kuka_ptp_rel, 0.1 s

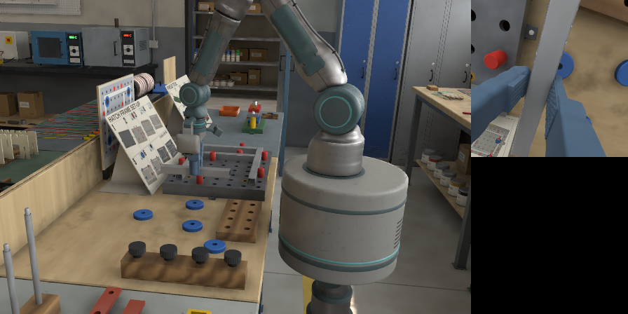R joints -4 31 125 1 24 -15, 464 32 113, 0 1 -100, -30 95 1, 24. Torso joints 254. Base. Camera -217 1200 598, 40 -86 -31, -90 -43 2

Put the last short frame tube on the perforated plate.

PTP_REL {A1 3.30, A2 -0.09, A3 0.47, A4 0.03, A5 -0.37, A6 -3.33}
GRIP(13.5)
